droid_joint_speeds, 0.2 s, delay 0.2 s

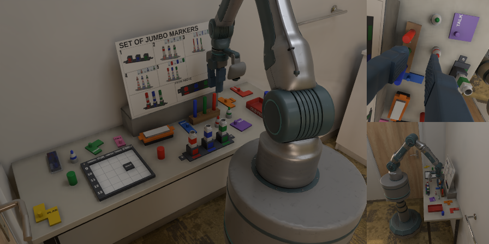R joints 31 37 104 0 39 -109, 495 -275 159, -1 1 -100, -98 20 1, 29. Torso joints 251. Base. Camera -233 610 784, 60 -56 -57, -70 -72 -2

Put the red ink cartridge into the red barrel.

[0.01, 0.09, -0.04, 0.00, -0.05, -0.01, 0.67, 0.000, 0.000, 0.000, 0.00]
